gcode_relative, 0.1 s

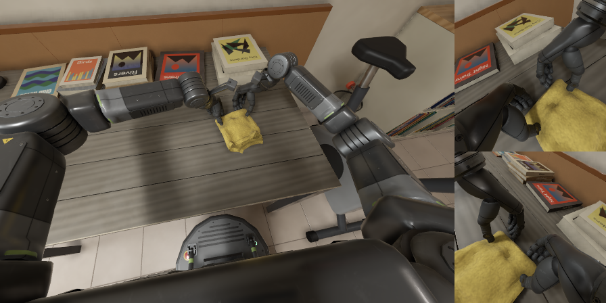R 595 -161 765, -30 14 -94, 78 60 -16, 40, tips 15 19 124, 21 75 125, 4 74 125, -13 76 122, -28 78 109. L 570 -69 766, -18 -27 -94, -98 11 16, 41, tips 15 -19 125, 21 -75 126, 4 -75 125, -13 -76 122, -27 -78 109. Base. Head -9 52. Camera 163 -27 1243, 46 -8 -88, -15 -99 1

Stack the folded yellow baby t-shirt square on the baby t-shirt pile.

T2 G91 G1 X-0.2 Y0.0 Z-0.3 A0.0 B0.0 C0.0 S41.2
